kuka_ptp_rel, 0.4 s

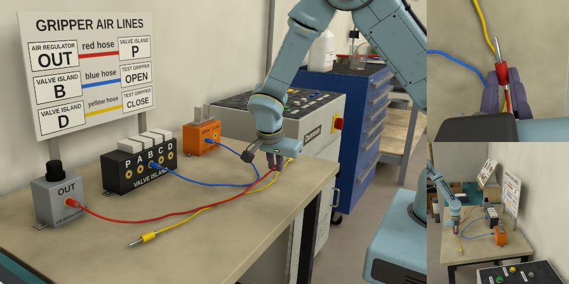R joints -33 36 -29 123 -9 32 92, 475 18 50, 0 -31 -95, -100 1 0, 13. Torso joints 531. Base. Camera 83 876 436, 53 -78 -33, -82 -57 1

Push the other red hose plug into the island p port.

PTP_REL {A1 -10.25, A2 -4.53, A3 1.33, A4 2.65, A5 -6.16, A6 0.17, A7 1.20}
GRIP(0.0)
SET_torso({t1 -1.1})
